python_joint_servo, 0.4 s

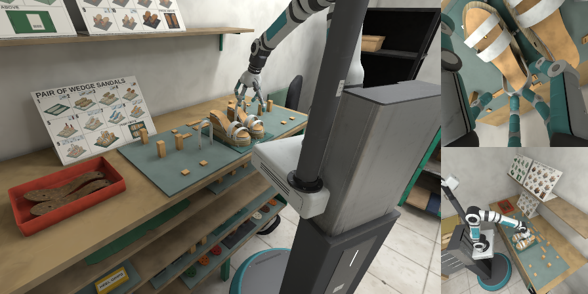R joints -2 5 121 9 39 -25, 547 39 174, 26 10 -96, 90 34 28, 93, tips 0 -119 127, 49 -15 146, 13 18 146, -13 18 146, -49 -16 146. Torso joints 706. Base. Camera -402 577 543, 79 -35 -51, -39 -92 2
arm.servo_j([-0.029, 0.095, 2.104, 0.149, 0.680, -0.441])
arm.gripper.move(0.093)
arm.move_thumb(0.000, -0.119, 0.127)
arm.move_index(0.049, -0.015, 0.146)
arm.move_middle(0.013, 0.018, 0.146)
arm.move_ring(-0.013, 0.018, 0.146)
arm.move_little(-0.049, -0.016, 0.146)
torso.move(0.706)
base.move(0.000, 0.000, 0.000)

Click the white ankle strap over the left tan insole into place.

arm.servo_j([-0.031, 0.087, 2.090, 0.134, 0.720, -0.422])
arm.gripper.move(0.090)
arm.move_middle(0.011, 0.016, 0.147)
arm.move_ring(-0.014, 0.017, 0.148)
arm.move_little(-0.049, -0.016, 0.147)
torso.move(0.705)
